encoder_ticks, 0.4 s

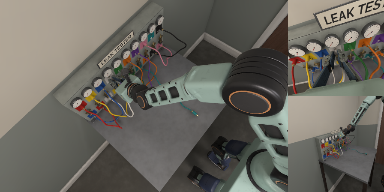R joints -2 39 11 109 30 -27 -26, 720 85 209, 83 -1 -56, -1 -100 0, 13. Torso joints 406. Base. Camera 319 224 938, 30 -21 -93, -75 -65 -10
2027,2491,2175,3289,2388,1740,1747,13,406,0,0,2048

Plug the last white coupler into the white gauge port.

2030,2519,2174,3246,2374,1734,1748,0,406,0,0,2048
